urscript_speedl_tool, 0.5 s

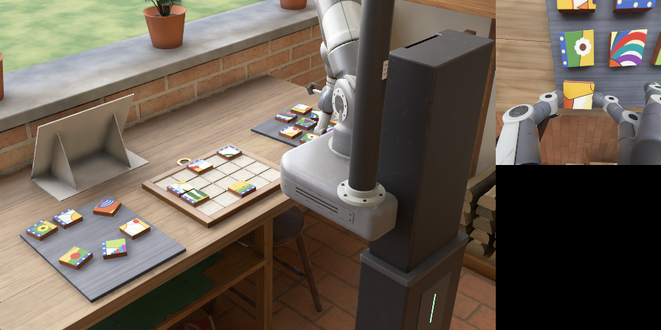R 246 859 1664, 0 100 0, 70 0 71, 50, tips 0 -38 176, 30 117 163, 0 35 178, -30 117 163. Base. Camera 906, -1 49 87, 100 2 0

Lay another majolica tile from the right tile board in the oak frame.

speedl(in_tool([0.054, -0.158, -0.049, 0.00, 0.00, -0.67]), a=5)
rq_move(195)
set_thumb([0.000, 0.000, 0.000])
set_index([0.000, -0.024, 0.015])
set_middle([0.000, 0.000, 0.000])
set_ring([0.000, -0.024, 0.015])
set_base([0.000, 0.000, 0.000])
